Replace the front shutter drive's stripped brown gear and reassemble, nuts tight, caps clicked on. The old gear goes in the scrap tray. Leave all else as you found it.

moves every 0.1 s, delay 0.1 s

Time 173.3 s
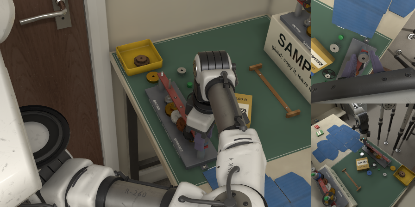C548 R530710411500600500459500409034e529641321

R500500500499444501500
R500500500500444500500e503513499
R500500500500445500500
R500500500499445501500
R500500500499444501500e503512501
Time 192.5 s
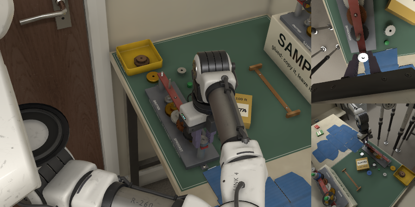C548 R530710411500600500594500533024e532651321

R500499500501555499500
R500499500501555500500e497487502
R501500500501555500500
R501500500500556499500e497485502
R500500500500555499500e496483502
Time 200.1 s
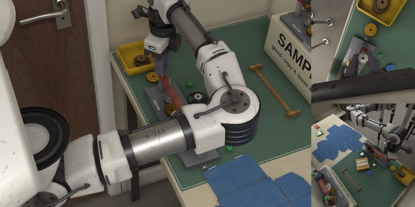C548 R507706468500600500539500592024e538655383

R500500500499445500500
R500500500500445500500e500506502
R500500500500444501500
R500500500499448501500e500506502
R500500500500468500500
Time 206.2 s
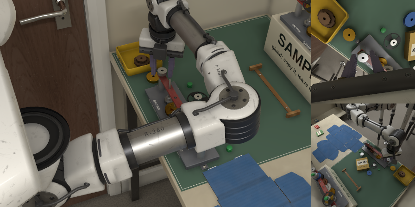C548 R507710468500600500598500480034e538654383

R500500500500445500500e501507500
R500500501500444500500
R500500500499444500500e500505502
R499500500499445500500
R500500500499445500500e500505502
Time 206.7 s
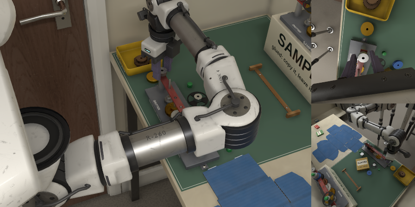C548 R507710469500600500558500581034e538658384

R500500500499444500500
R500500500499444500500e501505499
R500500500500444501500
R500500500500445501500e500505501
R500501500499445500500
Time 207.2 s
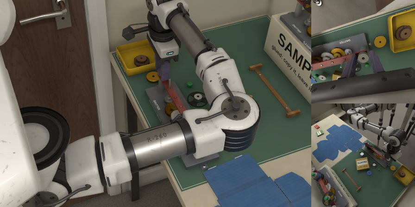C548 R507710469500600500468500595034e538661384

R500500500499444500500e500503501
R500500500500444500500
R500500500500445500500e500502500
R500500500499448500500
R500500500500467500500
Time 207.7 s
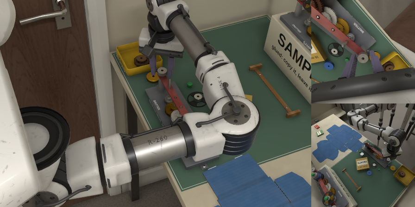C548 R507710468500600500402500520034e538663384

hold
R500500500
R500500500499500500481
hold
hold
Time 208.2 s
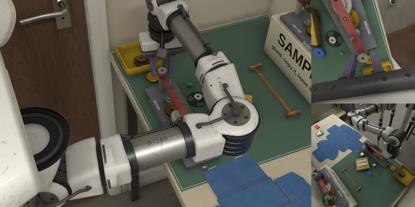C548 R507710469500600500402500481034e538664385

hold
hold
hold
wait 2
R499500500501523500500e500496499
R499500500501547500500
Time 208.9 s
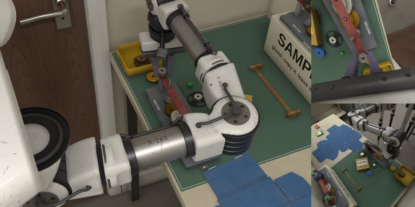C548 R507710469500600500402500481024e538664385

R500500500501555500500e500495499
R500500500501556500500
R500500500501556500500e500496499
R500500500500556500500
R500500500500556500500e499493501
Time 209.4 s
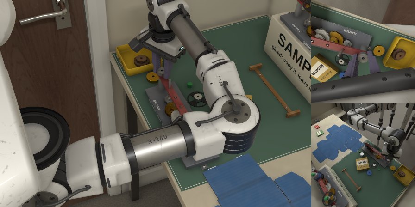C548 R507710469500600500429500570024e538662384

R500500500500556500500
R500500500501555499500
R500500500501555499500e500493498
R500500500501556500500
R500500500501556500500e499492500
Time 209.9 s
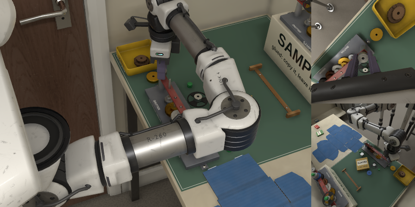C548 R507710469500600500514500599024e538659384

R500500500501556500500
R500500499501556500500e499494500
R500499499501555500500
R500499499501555500500e499492499
R500499499500556499500
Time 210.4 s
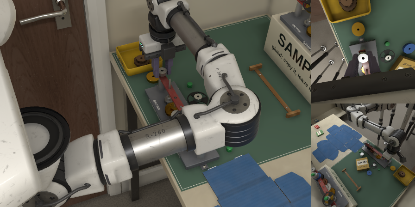C548 R507710469500600500596500527024e538656383

R500499499500556499500e498489500
R500499499501556499500
R500499499501556499500e498489499
R499499499500555500500
R499499499500555500500e498489499
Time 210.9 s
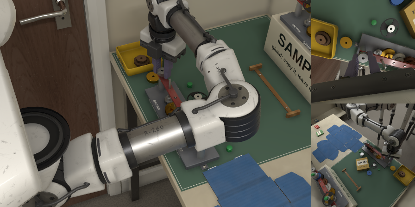C548 R507710469500600500571500430024e537651383

R499499499500556500500
R499499499500556500500e497487500
R499499499501555500500
R499499499501555499500e496485499
R500499499500556499500
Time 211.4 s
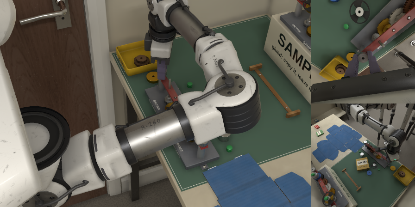C548 R507710469500600500475500403024e536645383

R500499499500552500510e496487500
R499499500501532500500
R499499500500512500500
R500499500500502500500
R501500500500496500500
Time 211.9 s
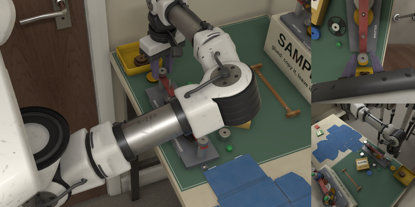C548 R507710469500600500418500442033e534640383

R500500500500476500500
R500500500500455500500e503510500
R500500500499446500500
R500500500500445500500e503511500
R500501500500445500500
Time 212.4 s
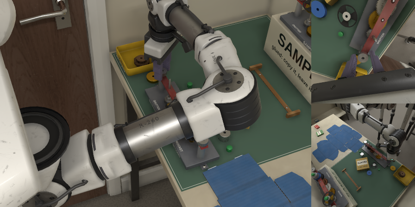C548 R507710469500600500460500408034e536644383

R500500500499444500500e503511500
R500500500499444500500
R500500500499445500500e502510501
R500500500499445500500
R500500500499444500500e501508502
